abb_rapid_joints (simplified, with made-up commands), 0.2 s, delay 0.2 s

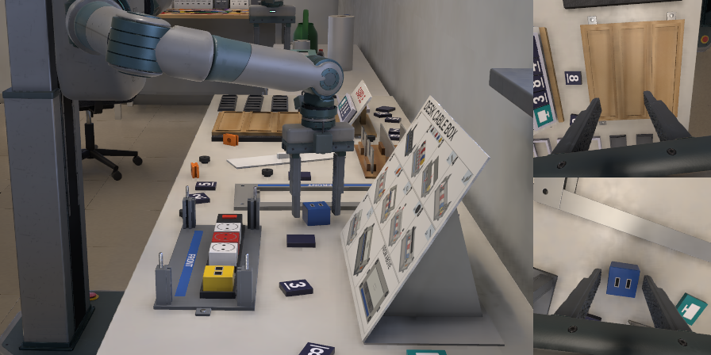R joints 94 70 -105 97 -90 78 -77, 556 -515 26, 0 0 -100, 97 23 0, 68. L joints 124 65 -116 130 -76 85 -23, 445 337 178, 0 0 -100, -99 -11 0, 70. Torso joints 599. Base. Camera 510 -2032 533, -3 96 -28, 100 3 0
T_ROB_R: MoveAbsJ [93.6,70.4,-105.2,97.0,-90.2,78.1,-76.8], v10, fine, tool0;
T_ROB_R: g_MoveTo 67.9;
T_ROB_L: MoveAbsJ [123.6,65.2,-115.7,129.7,-76.3,85.4,-23.0], v10, fine, tool0;
T_ROB_L: g_MoveTo 69.9;
Set_torso [598.8];
Set_base [0.0,0.0,0.0];

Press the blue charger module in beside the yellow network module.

T_ROB_R: MoveAbsJ [93.5,70.3,-105.2,97.2,-90.4,78.1,-76.5], v10, fine, tool0;
T_ROB_R: g_MoveTo 10.5;
Set_base [-0.1,-0.1,0.0];
